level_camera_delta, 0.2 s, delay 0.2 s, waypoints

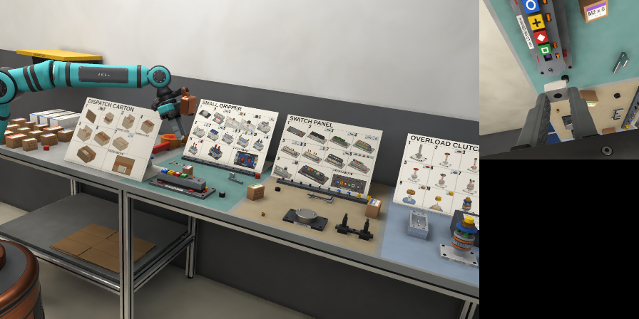R -192 386 1400, 41 89 -17, 39 0 92, 23. Base. Camera 601, 3 32 95, 100 -9 0

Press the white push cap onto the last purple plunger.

R534556474500496501477 B500500500
